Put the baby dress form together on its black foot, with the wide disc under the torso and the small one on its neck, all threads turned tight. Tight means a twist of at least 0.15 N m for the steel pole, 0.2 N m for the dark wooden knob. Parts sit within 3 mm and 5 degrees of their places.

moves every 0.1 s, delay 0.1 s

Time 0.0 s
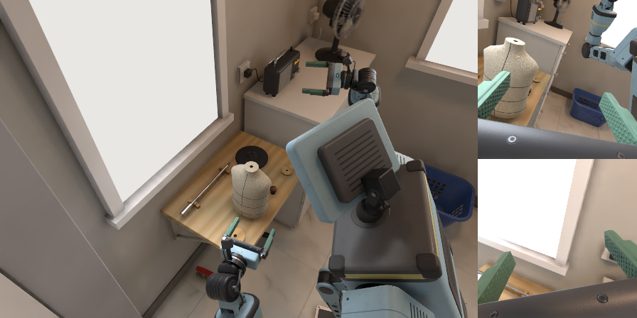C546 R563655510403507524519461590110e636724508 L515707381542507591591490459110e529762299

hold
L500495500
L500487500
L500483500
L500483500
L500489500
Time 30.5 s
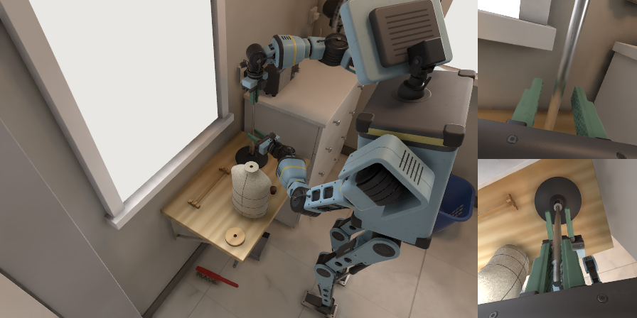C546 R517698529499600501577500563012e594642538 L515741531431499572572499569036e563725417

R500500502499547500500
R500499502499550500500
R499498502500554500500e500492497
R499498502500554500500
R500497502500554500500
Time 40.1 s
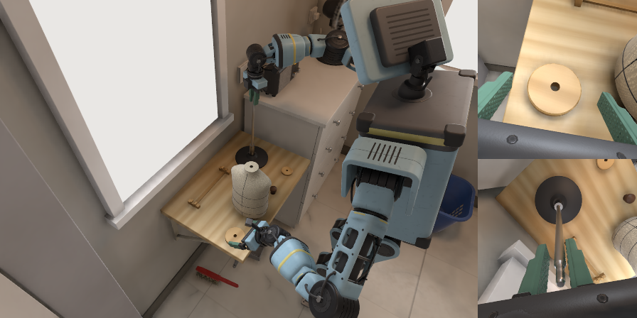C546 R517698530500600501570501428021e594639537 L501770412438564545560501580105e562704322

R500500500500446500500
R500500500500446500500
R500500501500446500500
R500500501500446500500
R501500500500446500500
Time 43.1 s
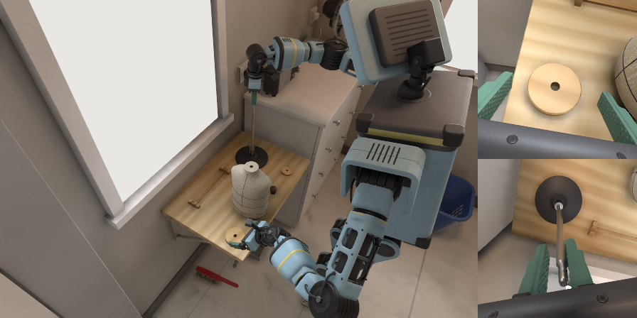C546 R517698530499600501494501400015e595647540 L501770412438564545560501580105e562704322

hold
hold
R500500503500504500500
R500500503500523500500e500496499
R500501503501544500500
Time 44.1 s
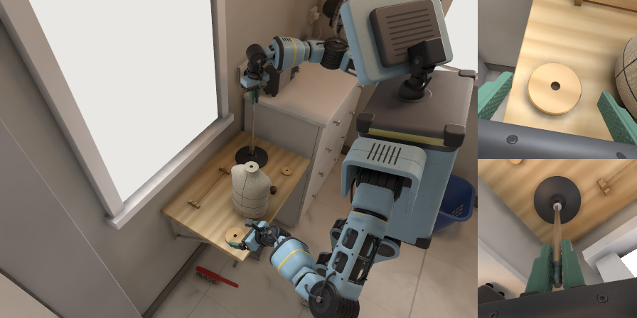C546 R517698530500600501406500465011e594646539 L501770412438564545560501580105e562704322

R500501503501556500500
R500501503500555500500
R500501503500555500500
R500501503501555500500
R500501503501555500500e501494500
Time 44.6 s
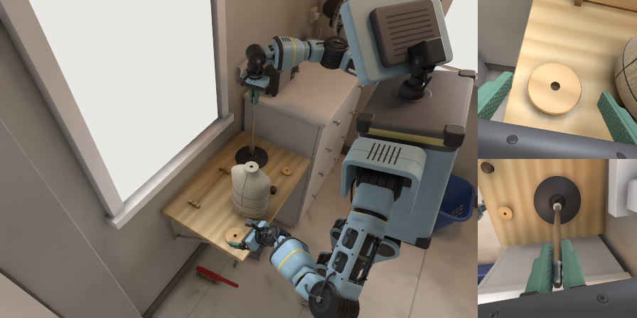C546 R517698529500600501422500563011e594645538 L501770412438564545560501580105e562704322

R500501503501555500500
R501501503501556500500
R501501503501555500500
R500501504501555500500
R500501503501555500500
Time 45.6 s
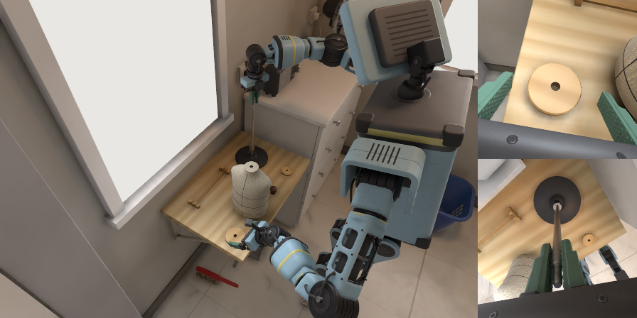C546 R517698529500600500596500528011e594642538 L501770412438564545560501580105e562704322

R500501503501555500500
R501501503501555500500
R501501503501555500500e501493498
R501501504500556500500
R500501503501555499500
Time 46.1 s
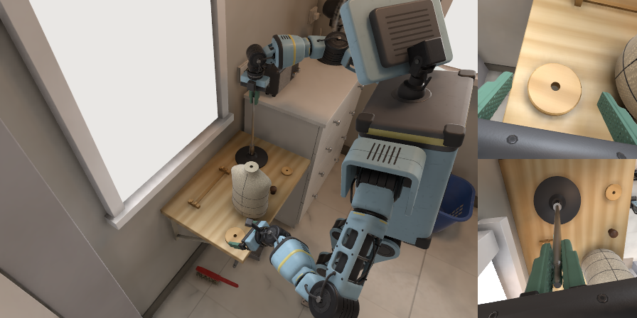C546 R517698530499600500580501440011e595640538 L501770412438564545560501580105e562704322

R500501503501551499500
R501501503501532500500
R501501504500512500500
hold
hold
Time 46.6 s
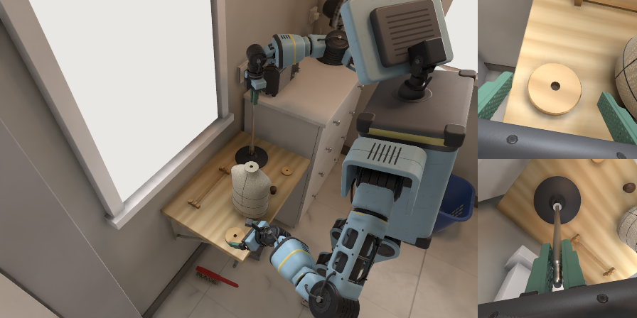C546 R517698530499600500542501409011e595639537 L501770412438564545560501580105e562704322

R500500501500500500500
hold
hold
hold
R500500502500500500510
hold
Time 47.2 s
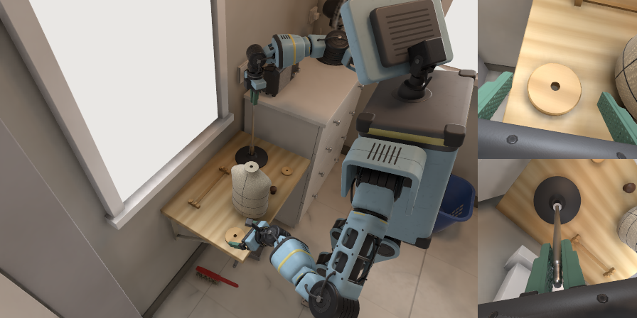C546 R517698529499600501543501410011e594639537 L501770412438564545560501580105e562704322

hold
hold
R500500499500499500500
R500500500500484500500
R500500502500463500500
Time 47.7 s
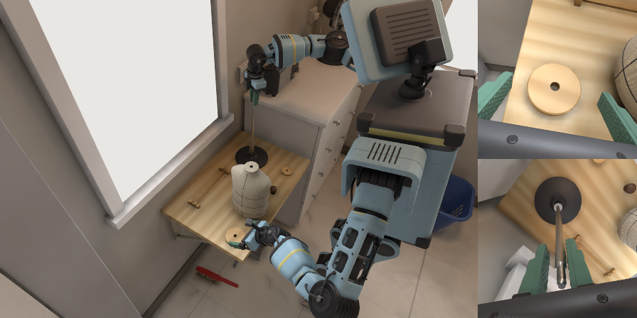C546 R517698530500600501552501415021e594639537 L501770412438564545560501580105e562704322

R500501502501451500500
R500501501501448501500
R500500500500448501500
R500500500500448500500
R500500499501448500500
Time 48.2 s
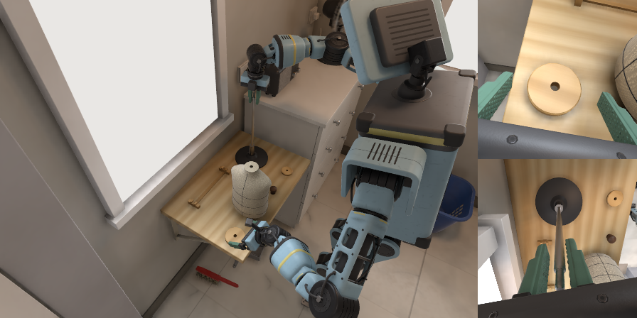C546 R517698530499600501599501485021e595642538 L501770412438564545560501580105e562704322

R500500499501449501500
R500500500500448501500
R500501500500448500500
R500501500500449500500
R500500500500448501500
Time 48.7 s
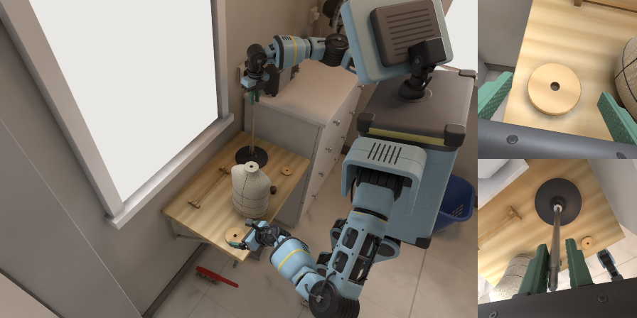C546 R517699530499600500559501580021e595644539 L501770412438564545560501580105e562704322

R500499501501448501500
R500500500501449500500
R501500500500449500500
R500500500500448500500
R500500500500448501500e500499500
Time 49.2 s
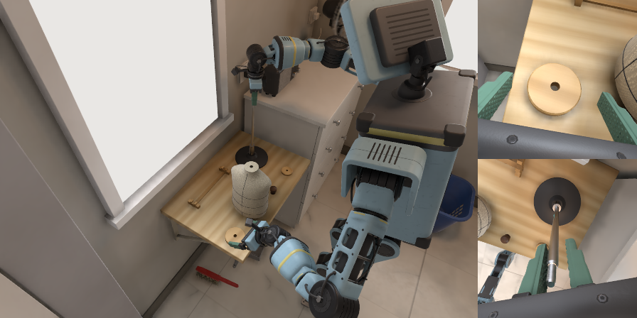C546 R517699530499600500475500597021e595645539 L501770412438564545560501580105e562704322

R500500500500448501500
R500499500500448501500
R500501500501449500500
R500500500501449500500
R500500500500448500500
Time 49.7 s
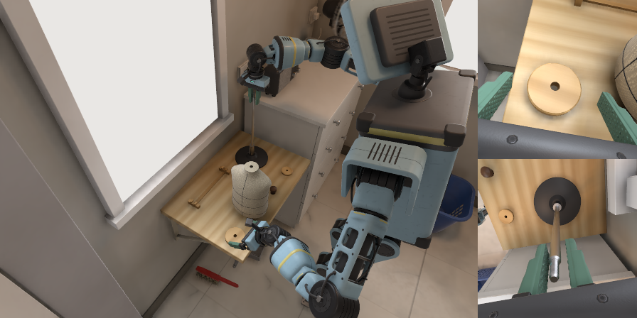C546 R517699530500600500405500532021e595646539 L501770412438564545560501580105e562704322

R500500500500448500500
R500501500500448501500
R500500500500448501500
R500500500501448500500
R500500500501449500500
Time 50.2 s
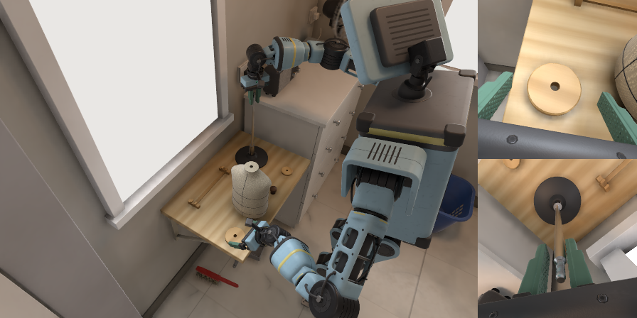C546 R517698530500600500422500437021e594647539 L501770412438564545560501580105e562704322

R500500500500450500500
R500500500500466500500
R500500500500487500500
hold
R500500500500500500478
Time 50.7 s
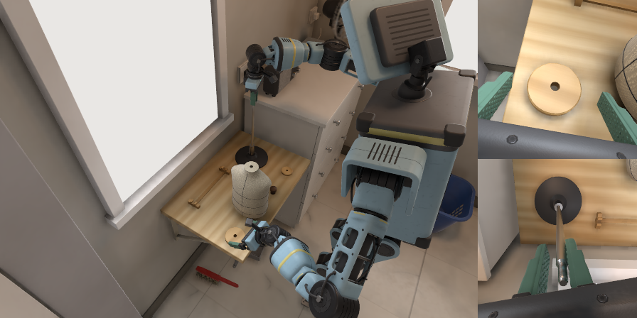C546 R517699530500600501471501404022e594648539 L501770412438564545560501580105e562704322

hold
hold
hold
R501500503500502500500
R501500503500519500500
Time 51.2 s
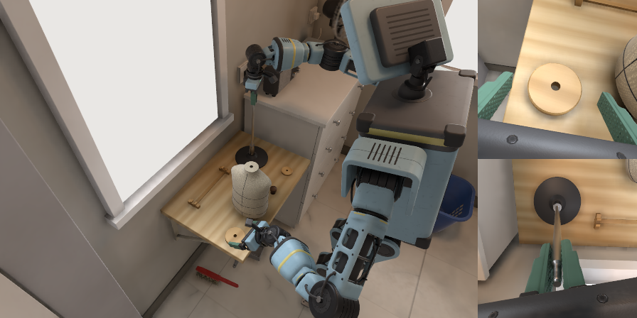C546 R517698529500600501471501404012e594648539 L501770412438564545560501580105e562704322

R501500503500541500500
R501501502500552500500e500495501
R501501502500555499500
R500500503500555499500
R501500503499556500500
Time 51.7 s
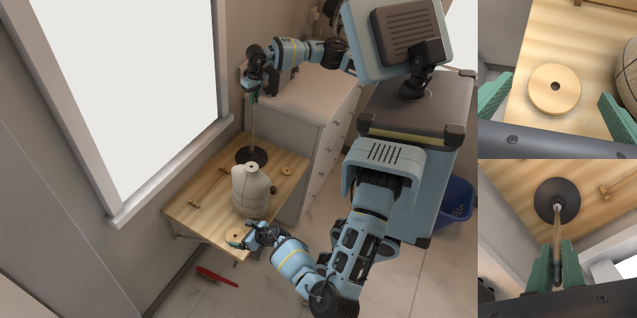C546 R517699529500600501411500455012e594646538 L501770412438564545560501580105e562704322

R501500502499556500500
R500501502499555499500
R500501502499555499500
R501500502500555500500
R501500503500556500500
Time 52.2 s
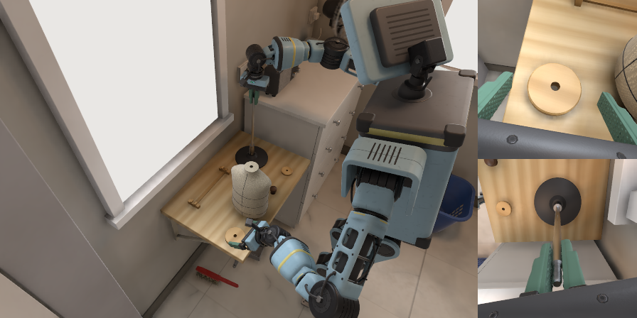C546 R517699529500600500416500554012e595645539 L501770412438564545560501580105e562704322

R500500503499556500500
R500500503499555500500
R500501502499555499500
R500501503499556499500
R501501502499556500500
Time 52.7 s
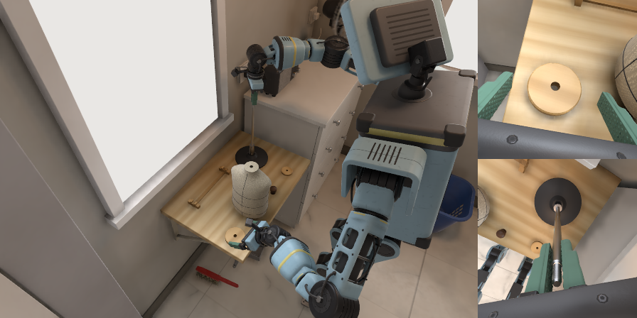C546 R517699529499600500504500600012e595644539 L501770412438564545560501580105e562704322

R501501502499555500500e501494501
R500501503499555499500
R500501503499556499500
R501501502499556500500
R501501502499555500500
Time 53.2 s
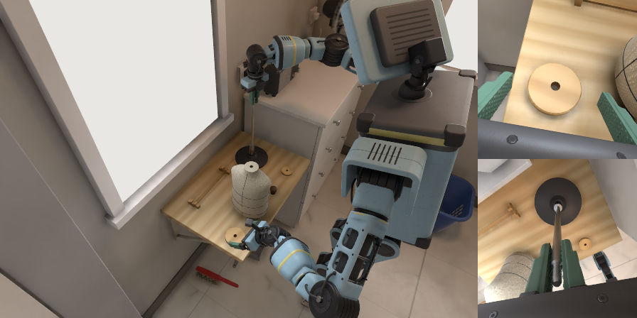C546 R517699530499600501588500547012e595642538 L501770412438564545560501580105e562704322

R500501502499555500500
R500501502499555500500
R500501502499556500500
R500501503499555500500
R500501503500554500500
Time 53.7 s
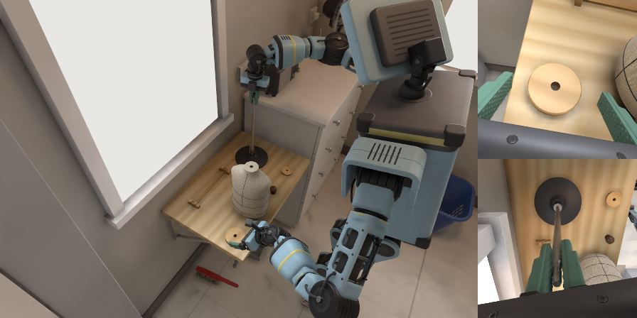C546 R517699529500600501585501448012e594641537 L501770412438564545560501580105e562704322

R500501503500537500500
R501501503500515500500
hold
hold
R500500501500500500500
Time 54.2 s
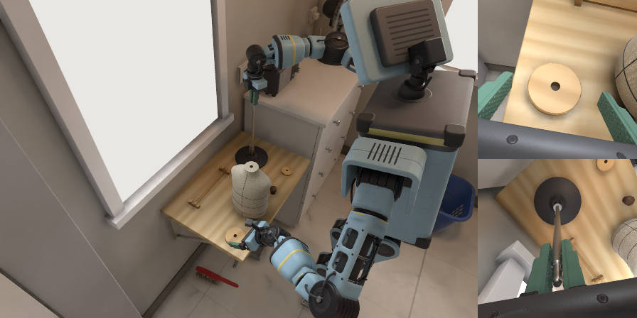C546 R517699529500600501556501417011e594640537 L501770412438564545560501580105e562704322

hold
hold
R501500502
R501500502500500500510
hold
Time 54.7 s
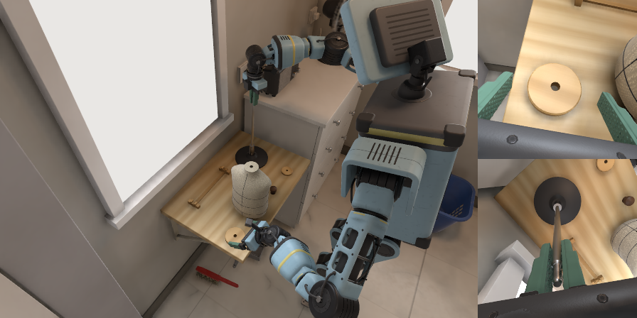C546 R517699529500600502557501418019e594640537 L501770412438564545560501580105e562704322

hold
R500500500499487501500
R500501501499465501500
R500501502500452500500
R500500501501448500500
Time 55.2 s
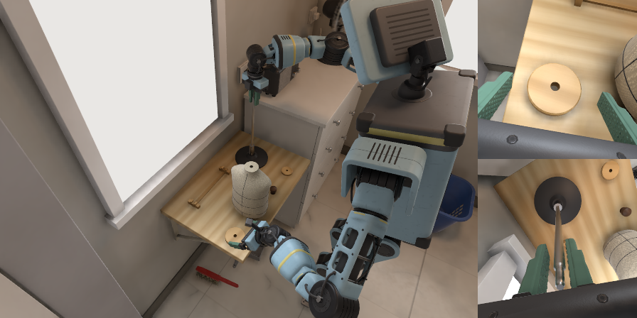C546 R517699530500600501587501450021e595641538 L501770412438564545560501580105e562704322

R500500500500447500500
R500500500500447500500
R500500500500447500500
R500500500500447500500
R500501500500447500500
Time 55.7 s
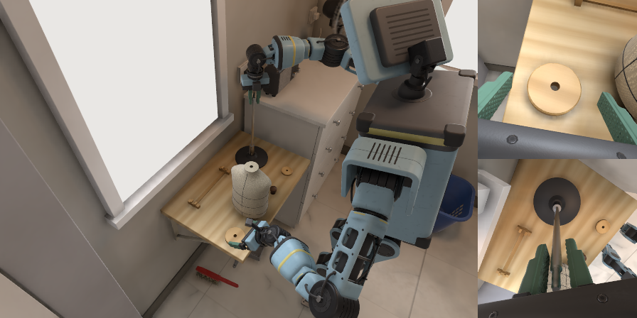C546 R517699530500600501588499547021e594643538 L501770412438564545560501580105e562704322

R500500499500446501500
R500500500500447501500
R500500500500447500500
R500500500500447500500
R500500500500447500500
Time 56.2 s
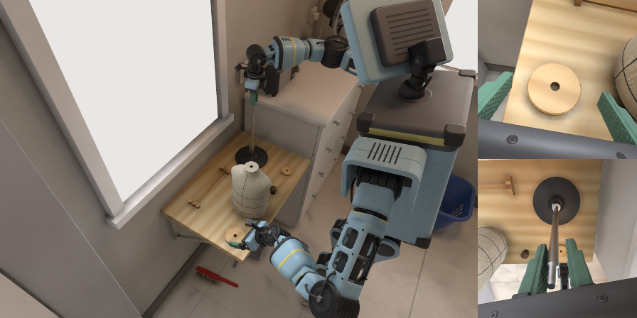C546 R517699530500600501505499600021e594645538 L501770412438564545560501580105e562704322

R500500500500447500500
R500500500500447500500
R500500500500447500500e500498500
R500500500500447500500
R500500500500447500500
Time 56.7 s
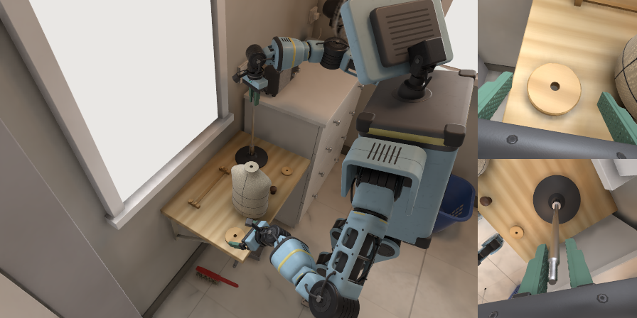C546 R517699530500600501424500565021e594645538 L501770412438564545560501580105e562704322

R500500500500447500500
R500500501500447500500
R500500500500447500500
R500500500500447500500
R500500500500447500500
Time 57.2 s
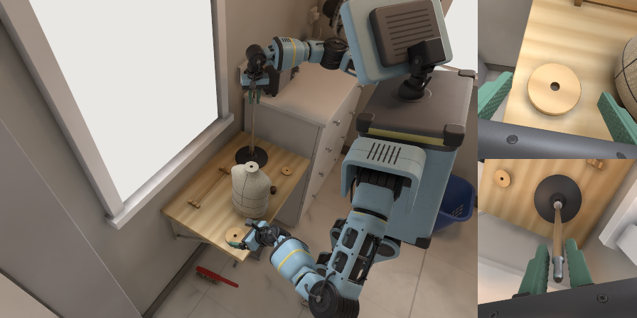C546 R517699530500600502408501460021e594647539 L501770412438564545560501580105e562704322

R500500500500447500500
R500500500500447500500
R500500500500461500500
R500500500500483500500
R500500500500496500500
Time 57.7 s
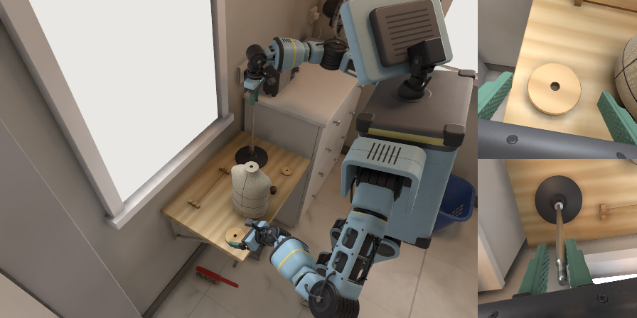C546 R517699530500600502460501408021e594648539 L501770412438564545560501580105e562704322

R500500500500500500478
hold
R500500501500500500500
hold
hold
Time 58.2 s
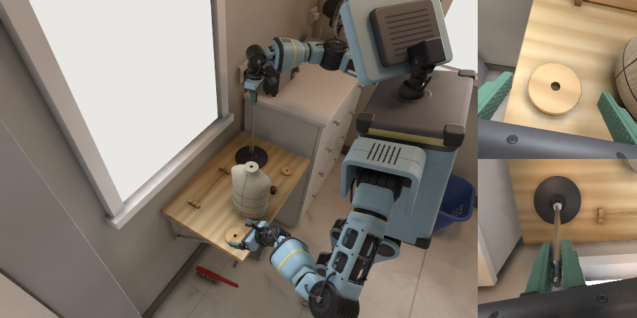C546 R517699529500600501462501408011e594648539 L501770412438564545560501580105e562704322

R501501503500515500500
R501501503500537500500
R501501503500550500500
R501501503500554500500
R501501503500555500500e499495499
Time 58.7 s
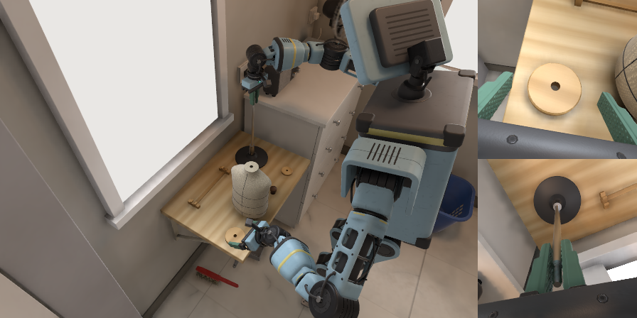C546 R517699529500600501418500442011e594647539 L501770412438564545560501580105e562704322

R501501503500555500500
R501501502500554500500
R500501502500554499500
R500501503500555500500
R501501503500555500500
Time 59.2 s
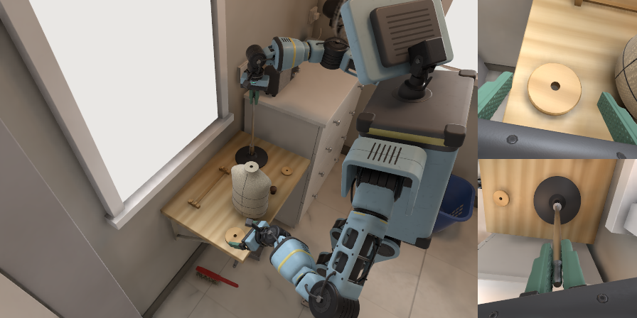C546 R517699529500600501408500540011e594646538 L501770412438564545560501580105e562704322

R501501503500554500500
R500501502500554500500
R500501503500555500500
R500501503500555500500
R501501503500555500500
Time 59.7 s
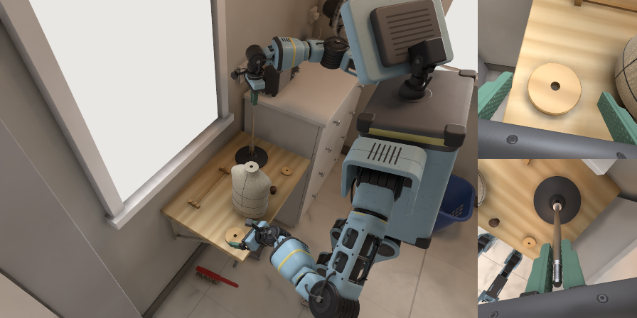C546 R517699529500600501486499599011e594645538 L501770412438564545560501580105e562704322

R501501502500555500500
R500501503500555500500
R500501503500555500500
R500501503500554500500
R500501503500554500500e501494500
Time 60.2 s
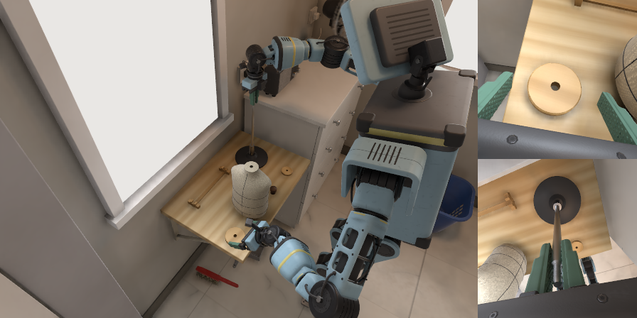C546 R517699529500600500583500555011e594644538 L501770412438564545560501580105e562704322

R500501502501555500500
R501501502501555500500
R501501503500555500500
R501501504500555500500
R501501503500546500500
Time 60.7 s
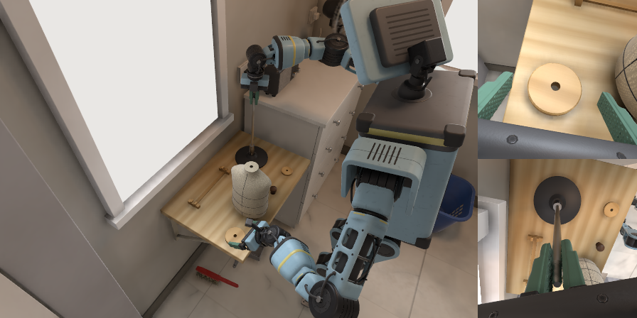C546 R517699529499600500594501466012e595642538 L501770412438564545560501580105e562704322

R501501502500532499500
R501501499500521499500
R501501497500514500500
R501501498500508500500
R501501498
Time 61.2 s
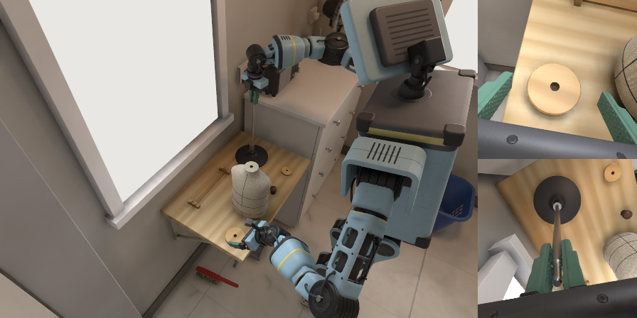C546 R517699531499600501568501427012e595641538 L501770412438564545560501580105e562704323

hold
R501501498500501500500
hold
R500500500500500500500
hold
hold
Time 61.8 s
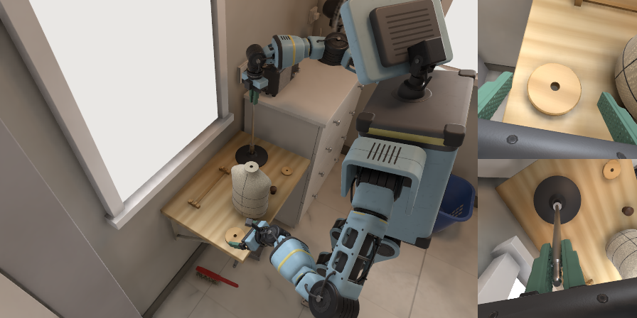C546 R517699531499600501568501426012e594641538 L501770412438564545560501580105e562704322

hold
hold
R500500500
hold
hold
hold
R500500500500500500522
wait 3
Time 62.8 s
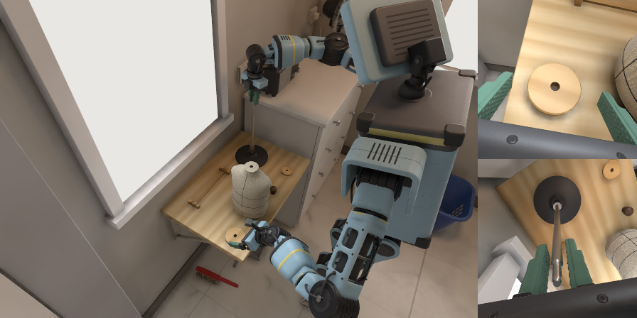C546 R517699531500600501568501426034e594641537 L501770412438564545560501580105e562704322

hold
hold
R502500500
R504500499500501500466
hold
hold
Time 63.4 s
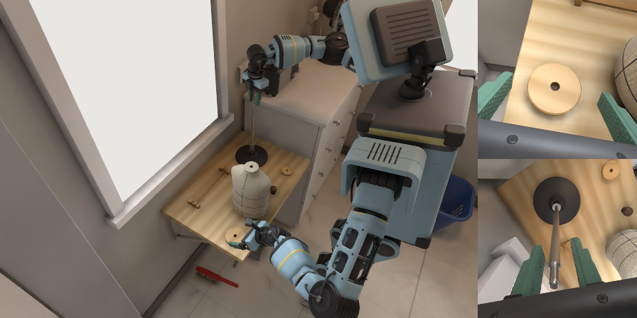C546 R518699531499600501567501426019e595641539 L501770412438564545560501580105e562704322

R500501500
hold
hold
R501501498500501500500
R501501498500507500500
R501501498500514500500
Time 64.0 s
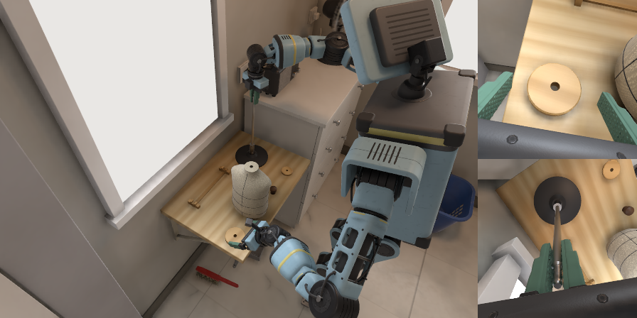C546 R517699531499600501563502423012e595641538 L501770412438564545560501580105e562704322

R501501498500516500500
R501501499500514500500
R501501498499508500500
R501501498500503500500
hold
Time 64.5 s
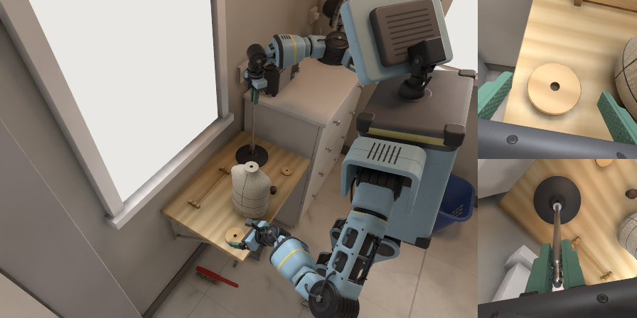C546 R518699531499600501548502412012e595640538 L501770412438564545560501580105e562704322

hold
R500500499
hold
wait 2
R501500499500500500522
hold
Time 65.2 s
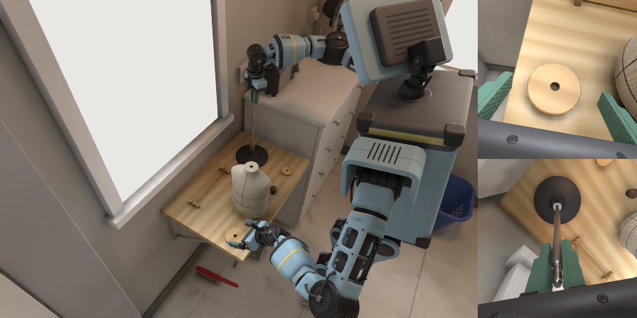C546 R517699531499600501548501412012e595641538 L501770412438564545560501580105e562704322

hold
hold
hold
hold
R500489499 L496507503501500500500
R500478498 L492515506502500500500
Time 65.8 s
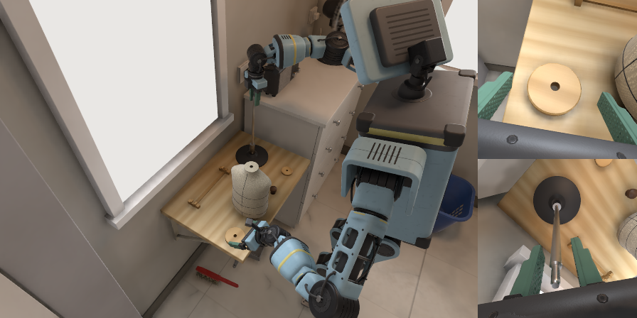C546 R518699531499600501548501412034e595640538 L501771412438564545560501580105e562705323

R500466499500499499500 L491517507
R502459503499498499500 L492517506
R509461515499498500500 L493515504
R517469528500498499500 L496513503500500500461
R522480537 L498507503
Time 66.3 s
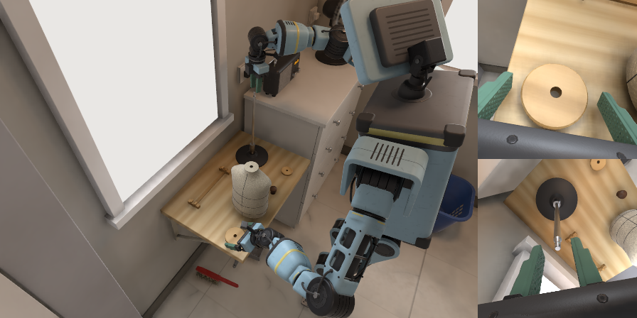C546 R521679535500600501550501413034e599631539 L496780415438563546560500580105e563711329

R525489542
R526495543
R526498543500501500500
R525499540500502501500
R522500536500502501500
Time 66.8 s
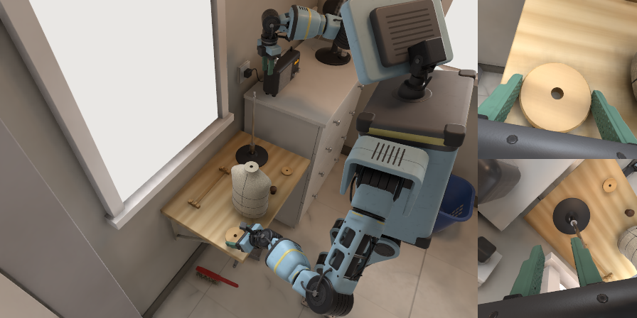C546 R535675558500600500550500413034e613630552 L496781416438563547560500580082e563712330

R517501527501502500500
R511501518
R505500508
hold
R500500500
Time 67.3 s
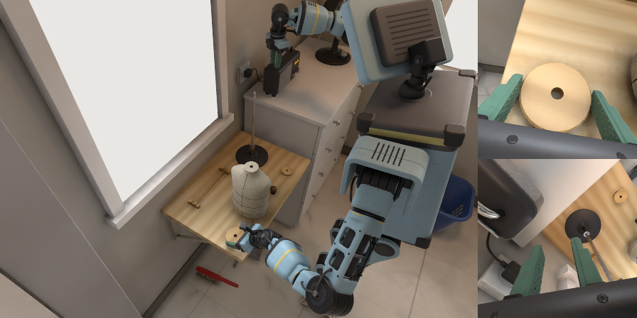C546 R541675569500600501548501412034e617630556 L496781416438563546560500580082e563712330

hold
L500499500
L502491498
L504481497500499500500
L506472495500498501500
L505465495500498501500
L495458502499497501500
